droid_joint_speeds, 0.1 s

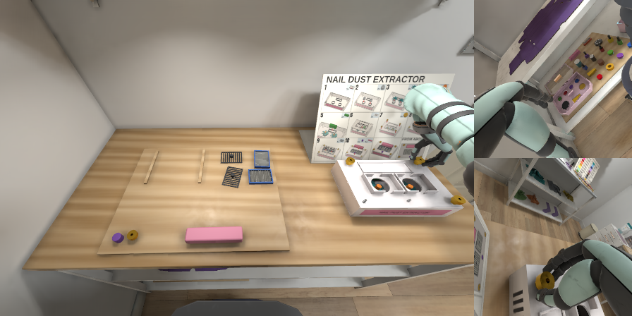R joints 78 59 -65 31 105 -131 167, 543 -583 884, 0 0 -100, -69 -73 0, 19, tips 11 23 105, 21 56 106, 6 54 105. L joints -37 25 -17 81 39 9 -22, 70 331 469, 0 0 -100, -100 0 0, 81, tips 13 10 103, 18 -89 104, 3 -89 105. Torso joints 195. Base. Head 0 38. Camera 173 0 1312, 66 0 -75, 0 -100 0

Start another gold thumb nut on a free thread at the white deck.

[-0.38, 0.83, -0.07, 1.74, -0.32, 0.71, -0.86, 0.71, -0.001, -0.015, 0.000, 0.001, 0.016, 0.001, 0.000, 0.015, -0.001, 0.00, 0.00, -0.01, -0.01, 0.00, 0.02, 0.00, 0.00, 0.000, 0.000, 0.000, 0.000, 0.000, 0.000, 0.000, 0.000, 0.000, 0.002, 0.000, 0.000, 0.00, 0.00, 0.00]
